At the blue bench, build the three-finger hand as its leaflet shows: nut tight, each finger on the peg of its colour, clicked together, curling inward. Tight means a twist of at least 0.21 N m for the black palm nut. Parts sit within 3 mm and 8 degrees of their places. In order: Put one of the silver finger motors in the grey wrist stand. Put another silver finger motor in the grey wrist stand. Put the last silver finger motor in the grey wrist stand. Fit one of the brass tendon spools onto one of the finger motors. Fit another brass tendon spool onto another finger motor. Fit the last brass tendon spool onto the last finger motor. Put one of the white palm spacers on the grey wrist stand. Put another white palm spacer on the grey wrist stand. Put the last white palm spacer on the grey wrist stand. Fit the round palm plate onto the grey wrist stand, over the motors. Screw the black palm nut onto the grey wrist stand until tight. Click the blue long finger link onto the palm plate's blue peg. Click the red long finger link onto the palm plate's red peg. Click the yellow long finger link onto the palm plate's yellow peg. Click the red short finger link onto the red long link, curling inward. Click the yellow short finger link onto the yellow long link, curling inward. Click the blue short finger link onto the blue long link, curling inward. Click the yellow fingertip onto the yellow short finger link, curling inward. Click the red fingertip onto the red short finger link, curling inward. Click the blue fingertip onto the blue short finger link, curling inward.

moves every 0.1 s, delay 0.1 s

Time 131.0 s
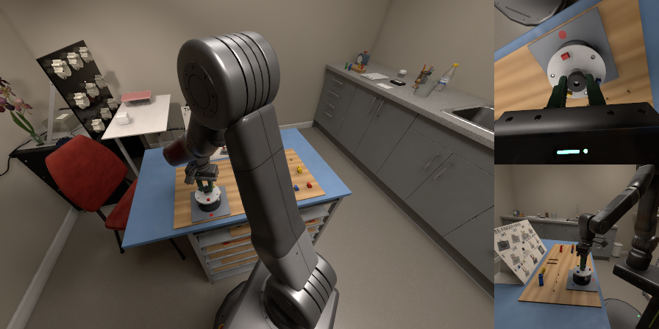C543 R459645366500600500402500521029e495521311 E531543

R501500500500560500500
R501500500500560500500
R501500500500560500500
R501500500500560500500
R501500500500560499500
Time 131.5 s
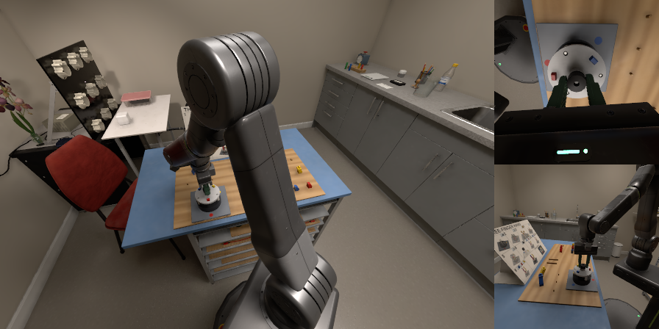C543 R459645366500600500476500597029e495521311 E531543

R501500500500560499500
R501500500501560500500
R501500501501560500500
R501500501501560500500
R501500501501560500500
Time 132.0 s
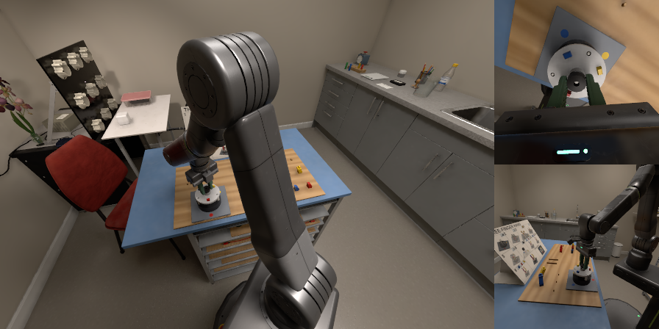C543 R459645365500600499577500564029e495521311 E531543

R501500501501559500500
R501500501501559499500
R501500501501560499500
R502500501501560499500
R502500501501560499500
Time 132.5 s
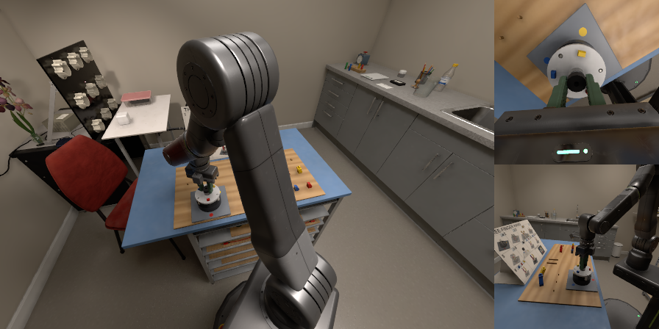C543 R459645365500600500592500460029e495521311 E531543

R502500501501560499500
R502500501501560500500
R502500501501560500500
R502500500500560499500
R502500500501555499500
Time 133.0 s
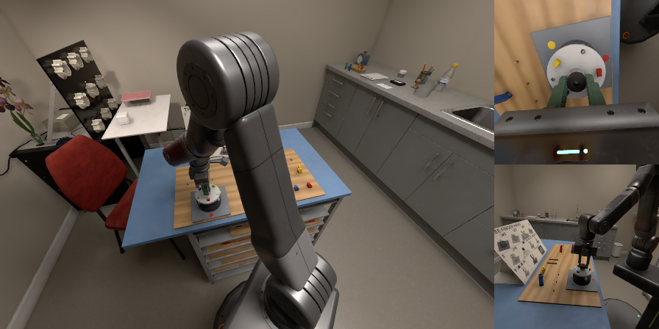C543 R459645366500600500505500400029e495521311 E531543

R502500500501535500500
R502500500500513500500
hold
hold
R502500500500500500510
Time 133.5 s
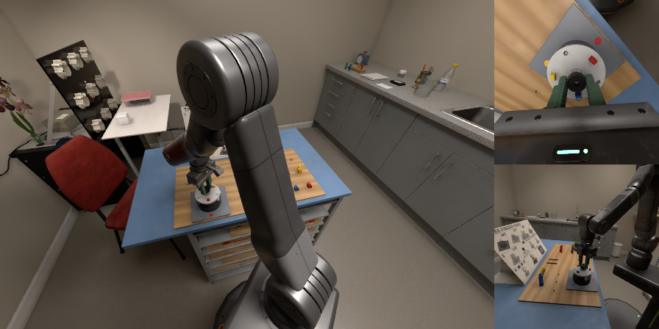C543 R459645366500600500453500412029e495521311 E531543

hold
hold
hold
R501499500500495500500
R501499500500475500500
